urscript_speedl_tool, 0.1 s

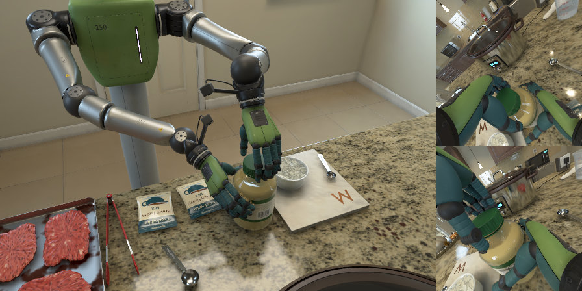R 84 597 601, 90 44 -3, -2 -1 -100, 96, tips 15 -27 114, 21 120 115, 4 121 116, -13 121 113, -28 116 93. L 81 512 599, -2 100 0, -34 0 94, 84, tips 15 3 124, 21 -96 125, 4 -96 125, -13 -96 122, -28 -96 107. Camera 693, 0 61 80, 100 0 0

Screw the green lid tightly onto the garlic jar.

speedl(in_tool([0.000, 0.000, 0.000, 0.00, 0.00, 0.00]), a=5) # right
rq_move(0) # right
set_thumb([0.000, 0.000, 0.000]) # right
set_index([0.000, 0.000, 0.000]) # right
set_middle([0.000, 0.000, 0.000]) # right
set_ring([0.000, 0.000, 0.000]) # right
set_little([0.000, 0.000, 0.000]) # right
speedl(in_tool([0.000, 0.000, 0.000, 0.00, 0.01, -1.28]), a=5) # left
rq_move(33) # left
set_thumb([0.000, 0.000, 0.000]) # left
set_index([0.000, 0.000, 0.000]) # left
set_middle([0.000, 0.000, 0.000]) # left
set_ring([0.000, 0.000, 0.000]) # left
set_little([0.000, 0.000, 0.000]) # left
